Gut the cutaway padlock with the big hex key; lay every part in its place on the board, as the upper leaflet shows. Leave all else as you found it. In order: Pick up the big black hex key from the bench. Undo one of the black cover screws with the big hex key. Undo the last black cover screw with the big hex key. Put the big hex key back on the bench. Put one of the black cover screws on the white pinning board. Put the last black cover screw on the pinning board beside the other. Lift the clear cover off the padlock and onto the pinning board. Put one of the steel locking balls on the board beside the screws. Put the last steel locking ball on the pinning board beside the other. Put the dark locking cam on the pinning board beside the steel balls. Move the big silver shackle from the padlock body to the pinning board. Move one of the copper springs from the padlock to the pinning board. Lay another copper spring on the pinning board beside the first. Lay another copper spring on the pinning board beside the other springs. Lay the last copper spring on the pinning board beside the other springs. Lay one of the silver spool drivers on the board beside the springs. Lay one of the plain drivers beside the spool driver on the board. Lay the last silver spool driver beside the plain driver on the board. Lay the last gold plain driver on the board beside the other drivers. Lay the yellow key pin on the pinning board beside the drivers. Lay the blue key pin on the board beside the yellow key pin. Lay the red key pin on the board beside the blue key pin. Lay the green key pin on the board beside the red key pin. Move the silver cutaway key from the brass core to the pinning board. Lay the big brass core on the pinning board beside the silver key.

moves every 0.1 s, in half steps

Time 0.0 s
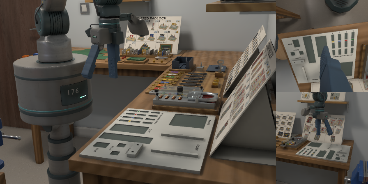C516 R476561498500600500569500573090e435438563

R500498503
E492502
E472506
E442511
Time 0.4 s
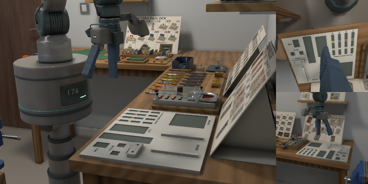C516 R476561498500600500569500573090e435438563

E410518
E382523
E360528
E348530
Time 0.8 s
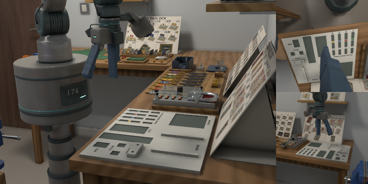C516 R476561498500600500569500573090e435438563

E344531
E351530
E367527
E392522
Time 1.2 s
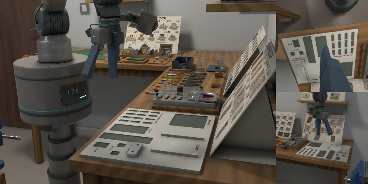C516 R476561498500600500569500573090e435438563

E423515
hold
hold
hold
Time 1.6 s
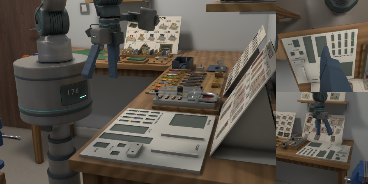C516 R476561498500600500569500573090e435438563

hold
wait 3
E503502
E518512
E545530
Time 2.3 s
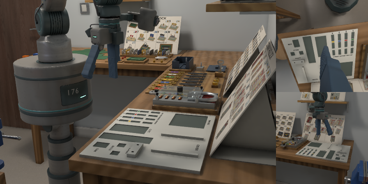C516 R476561498500600500569500573090e435438563

E577551
E607571
E631587
E647597
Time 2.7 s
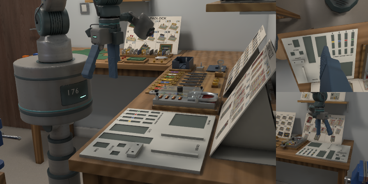C516 R476561498500600500569500573090e435438563

E654602
E651600
E638591
E616576
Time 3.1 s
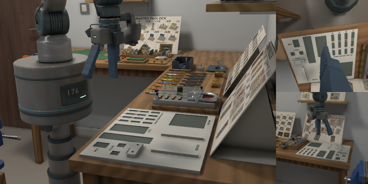C516 R476561498500600500569500573090e435438563

E586557
E552535
hold
hold
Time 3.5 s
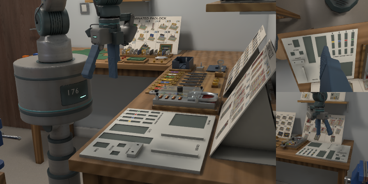C516 R476561498500600500569500573090e435438563

hold
hold
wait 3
B504500508
B511500522
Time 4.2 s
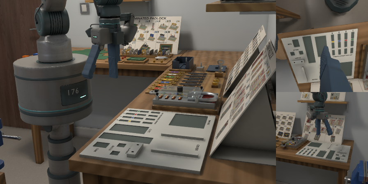C516 R477561499500600500568500573090e436438563

B518500537
B524500550
B530500561
B533500567
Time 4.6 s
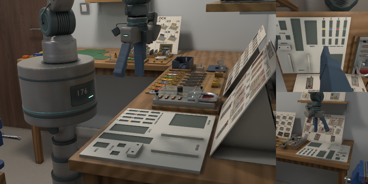C516 R501561504500600500557500582090e451439562

B533500569
B532500566
B529500559
B523500548
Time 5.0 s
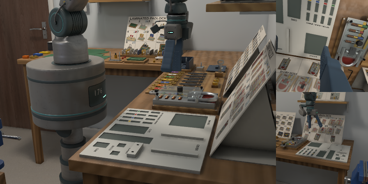C516 R532561518499600500540500592090e471438565

B516500534
B509500518
R496496501
hold
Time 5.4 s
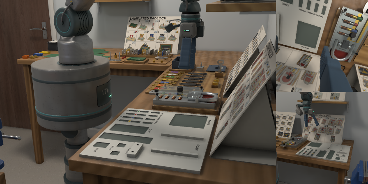C516 R542561524499600500533500594090e478438567

hold
hold
hold
hold
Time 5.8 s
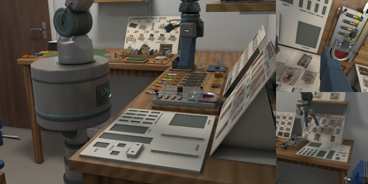C516 R542561524499600500534500594090e478438567

hold
R499500503
R499510503e504516499
R499526503e504532499
R498538501e504544499
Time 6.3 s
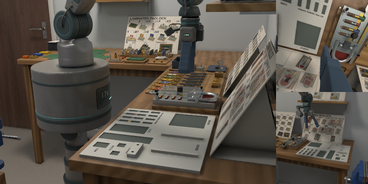C516 R542565524499600500534500594090e478442567

R498540501e504546499
R499536503e502544499
R499524503e502532499
hold
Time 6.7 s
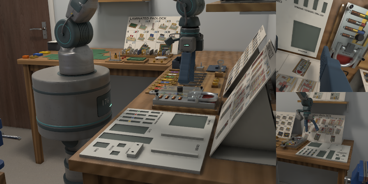C516 R542572524499600500534500594090e478450567

hold
hold
hold
hold
R495498540500508500460
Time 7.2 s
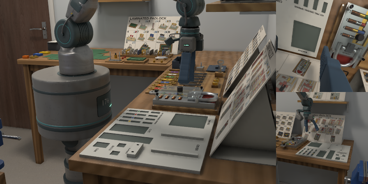C516 R542572524500600500534500594090e478450567

R490498575500514500460
R487496592499516498460
R487498590500516500460
R489498588502518499460
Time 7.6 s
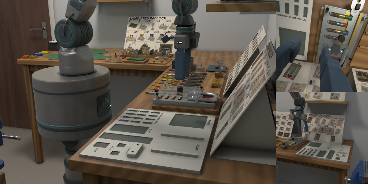C516 R539572542500600500544500590050e475445576

R491498587502518499460
R488498588502516499460
R489498582502514499460
R494496551502510499500
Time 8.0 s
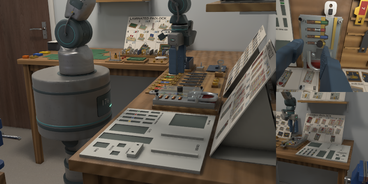C516 R538572560501600500555500583034e471442584

R496498517503504501466
hold
hold
hold
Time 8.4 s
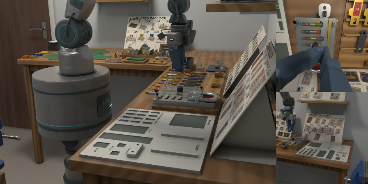C516 R537572562500600501557499582000e471442585

hold
hold
hold
R498496501
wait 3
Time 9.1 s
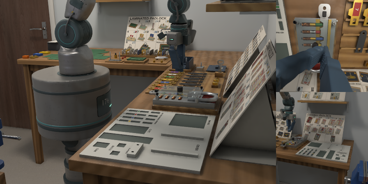C516 R537572562500600501557499582000e471442585

R532508505502506496500
R569520509507514493500
R584528512511518492500
R583528511511518492500
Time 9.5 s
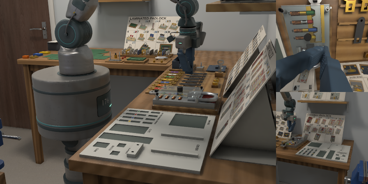C516 R550576564504600505563493577000e480447582

R582526509510516490500
R583524511511516488500
R583524511510516488500
R583526511509518489500
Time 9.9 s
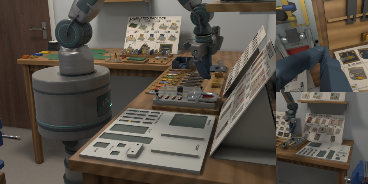C516 R568582566511599512571483568000e491455580

R582526510508518489500
R582528504509516487500
R577532489508512488500
R568538473505510491500
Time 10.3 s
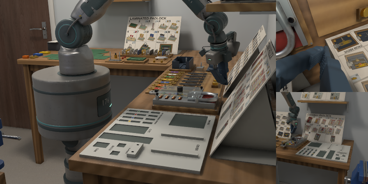C516 R586589566520597516577475558000e502465577

R554542456
R541542448
R523526465
hold
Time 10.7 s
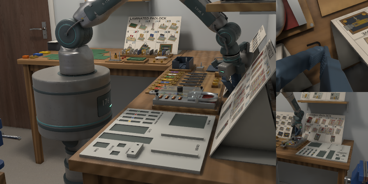C516 R595598557522596517578473556000e509477572

hold
hold
R507512500
R513526499
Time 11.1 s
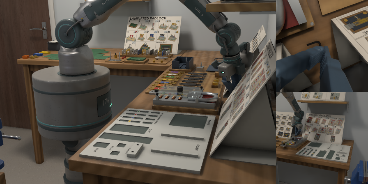C516 R596599557522596516578472556000e510477572

R509526502
R502516501
hold
R497502500
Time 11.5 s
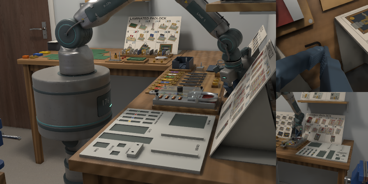C516 R597603557523596517578472556000e512481571

hold
hold
R494500515502494497500
R492502529507488490500
R491502536515478484500
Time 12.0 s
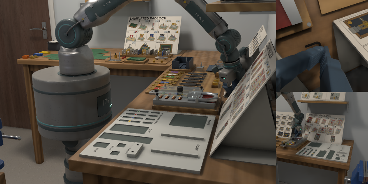C516 R597603560525595520574468558000e511480571

R491500531518474481500
R495490517512482487500
R497478506
R497480503
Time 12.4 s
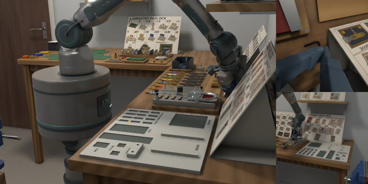C516 R596602564531590531563456564000e509478569

hold
R499498501
hold
R497494500497494497500
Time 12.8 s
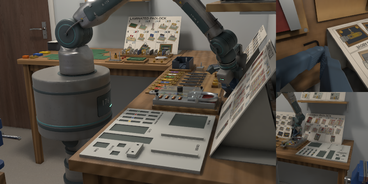C516 R596601564531590531563456564000e509478569

R493480496483470488500
R495468491468444478500
R511470494464434470500
R532482499467432464500
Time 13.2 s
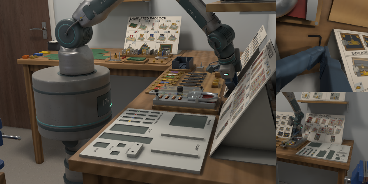C516 R596596563534590525530464588000e507473571

R556498504472434460500
R564506507479438462500
R543504506489462475500
hold
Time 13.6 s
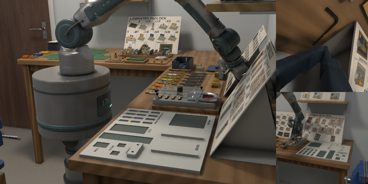C516 R608597564545585528483477596000e510479570

R498494502500498496500
hold
hold
R506514498
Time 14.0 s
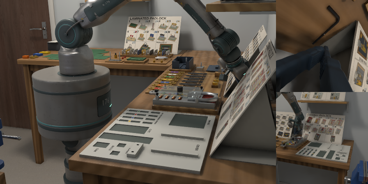C516 R608597564546584529482477596000e510479570

R512526495
R510526497
R502516498496500500500
R493506487476488494500
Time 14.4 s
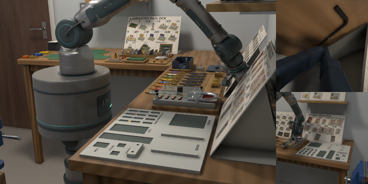C516 R610602563545585528482478596000e513483569

R486502477457472491500
R480498473446464496500
R479498471445462505500
R480500470447464513500
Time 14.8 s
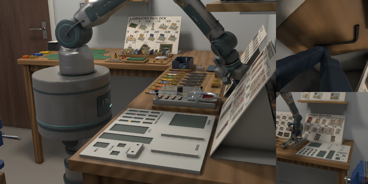C516 R607603557543590507458513590000e511479574

R479500472448468514500
R478498472452476513500
R475496477465498505500
R472496480477516495500
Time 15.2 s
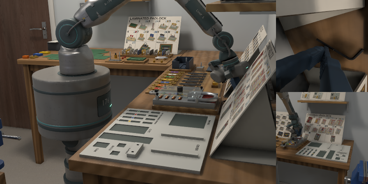C516 R602603552536592484443536574000e511477579

R472496486483522492500
R472496487482522493500
R464498487483534505500
R456500490486548519500
